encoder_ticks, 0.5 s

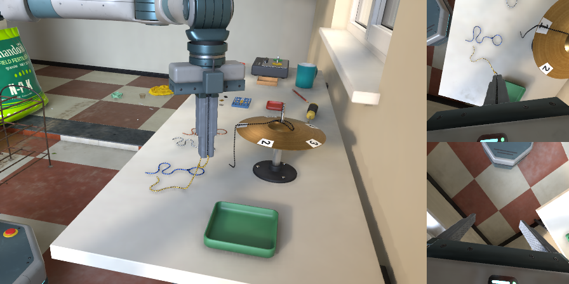R joints 96 8 -76 68 -91 106 -120, 691 -4 958, 0 0 -100, 0 100 0, 128. L joints 93 57 -89 74 89 -91 2, 677 522 849, 4 2 -100, 26 97 3, 2. Torso joints 564. Camera 1219 159 1153, -75 53 -40, 55 83 6
3135,2142,1186,2817,1015,3253,681,128,3101,2697,1036,2888,3055,1011,2067,2,564

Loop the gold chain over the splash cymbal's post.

3137,2140,1187,2814,1017,3255,680,128,3217,2681,1047,2851,3043,917,2209,0,561
